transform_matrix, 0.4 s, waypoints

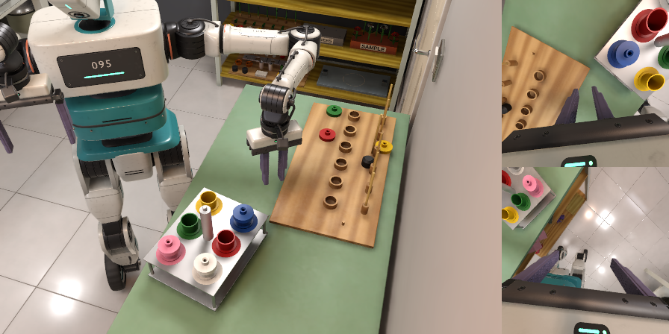R 341 -151 317, 0 0 -100, 0 -100 0, 128. L 403 390 134, 0 0 -100, 10 -99 0, 33. Base. Camera 1232 155 1055, -68 14 -72, 21 98 -1
right matrix: 1.000 0.000 -0.001 0.341 0.000 -1.000 0.001 -0.151 -0.001 -0.001 -1.000 0.317; gripper: 0.128
left matrix: 0.995 0.104 0.004 0.403 0.104 -0.995 0.003 0.390 0.004 -0.003 -1.000 0.134; gripper: 0.033
base: 0.000 0.000 0.000

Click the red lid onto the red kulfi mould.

right matrix: 1.000 0.000 0.000 0.341 0.000 -1.000 0.000 -0.151 0.000 0.000 -1.000 0.316
left matrix: 0.995 0.104 -0.003 0.301 0.104 -0.995 0.005 0.492 -0.002 -0.005 -1.000 0.108
